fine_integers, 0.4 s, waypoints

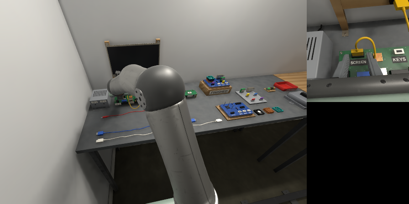R 671 222 75, 71 0 -71, 1 -100 0, 38. Base. Head -10 40. Camera 16 135 541, 75 -13 -64, -17 -99 0
67085,22236,7488,29016,119,12039,3757,0,0,0,-1731,6993

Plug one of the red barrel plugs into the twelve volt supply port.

59329,22962,10324,29460,1974,11939,3757,3,-10,0,-1736,6993
